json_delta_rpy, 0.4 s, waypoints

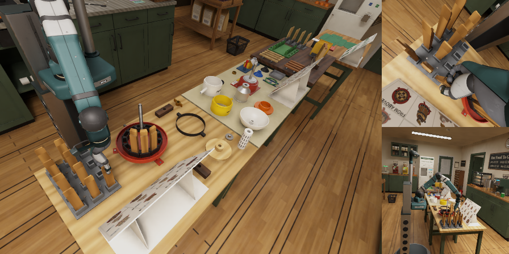R 583 -152 931, 60 -1 -80, -80 2 -60, 0, tips 18 50 120, 23 61 91, 5 63 94. Base. Camera 989 -294 1585, -38 59 -71, 75 65 13

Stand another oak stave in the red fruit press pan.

{"arm": {"position": {"x": 0.0, "y": 0.1, "z": 5.7}, "rotation": {"roll": 0.0, "pitch": 0.0, "yaw": 0.6}, "thumb": {"thumb_x": 1.5, "thumb_y": 6.4, "thumb_z": -3.8}, "index": {"index_x": 0.0, "index_y": 0.6, "index_z": 0.2}, "middle": {"middle_x": 0.0, "middle_y": 0.6, "middle_z": 0.2}}}
